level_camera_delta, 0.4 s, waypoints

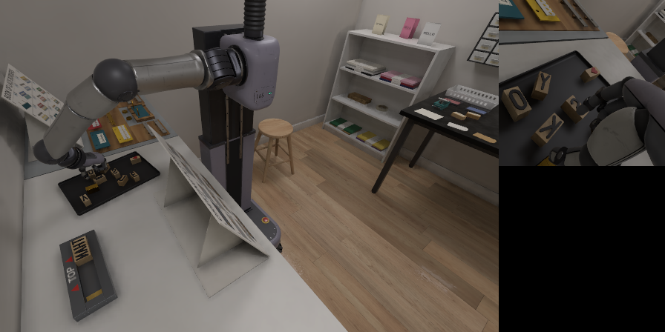R -507 551 618, -23 97 13, 52 1 86, 29, tips 13 10 105, 13 68 105, 5 36 62, -9 34 56. Base. Camera 1416, 3 63 78, 100 -4 0

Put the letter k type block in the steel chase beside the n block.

R498501511500514497501t500500500i500500500m500500500r500500500
